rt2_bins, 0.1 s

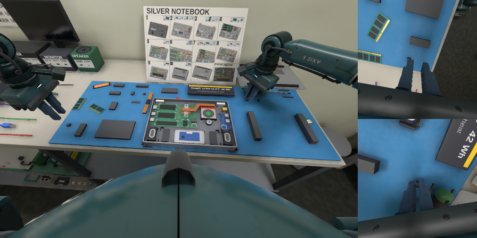R 546 -288 32, 0 1 -100, 89 45 0, 8. L 398 374 100, 0 0 -100, -100 7 0, 16. Base. Head 0 52. Camera 105 0 440, 62 0 -78, 0 -100 0

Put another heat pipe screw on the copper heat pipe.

0 128 128 134 128 128 128 255 128 128 128 128 128 128 218 128 128 128 128 128
